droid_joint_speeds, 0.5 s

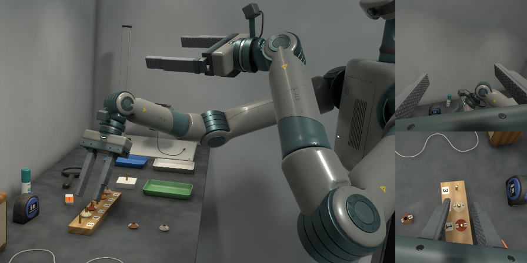R joints 63 6 -42 60 -123 82 -30, 807 25 77, 22 47 -86, 91 -42 0, 42. L joints 61 46 -28 136 47 -64 -122, 626 149 469, 82 -56 -7, -52 -79 32, 128. Torso joints 672. Camera 633 1134 523, -8 -97 -22, -99 6 9

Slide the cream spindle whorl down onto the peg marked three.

[0.01, -0.02, -0.01, -0.02, -0.01, -0.02, 0.02, 0.67, 0.00, 0.00, 0.00, 0.00, 0.00, 0.00, 0.00, 0.00, 0.000]
